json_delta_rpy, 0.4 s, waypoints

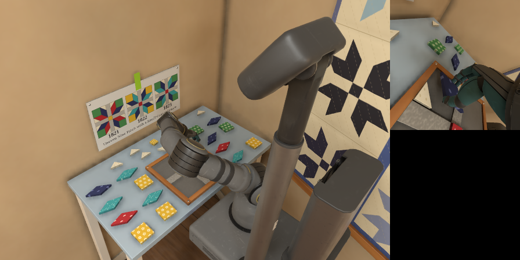R 440 -67 871, 0 0 -100, -12 -99 0, 35, tips 13 15 104, 17 62 106, 4 63 105. Base. Camera -220 557 1691, 55 -55 -63, -70 -72 1

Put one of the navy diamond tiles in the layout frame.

{"arm": {"position": {"x": 6.1, "y": 22.7, "z": -8.3}, "rotation": {"roll": 0.0, "pitch": 0.0, "yaw": 5.5}, "grip": 0.25, "thumb": {"thumb_x": 0.3, "thumb_y": 9.3, "thumb_z": -1.6}, "index": {"index_x": 0.5, "index_y": -6.4, "index_z": -1.1}, "middle": {"middle_x": -0.6, "middle_y": -3.3, "middle_z": -1.1}}, "base": {"forward": 0.2, "left": -0.1, "turn_left": 0.0}}
